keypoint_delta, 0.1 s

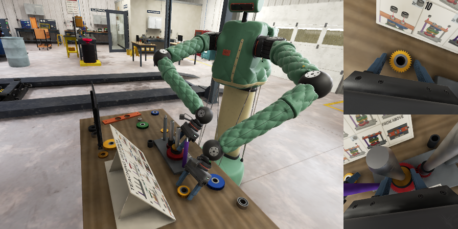R 62 555 792, -60 78 -18, -29 0 96, 51. L 91 622 564, -53 79 -32, -53 0 85, 74. Base. Camera 1395, 3 43 90, 100 -6 0

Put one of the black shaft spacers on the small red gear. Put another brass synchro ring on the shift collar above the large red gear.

R499500500504499487496499516 L499499499519501471483502531 B500500500
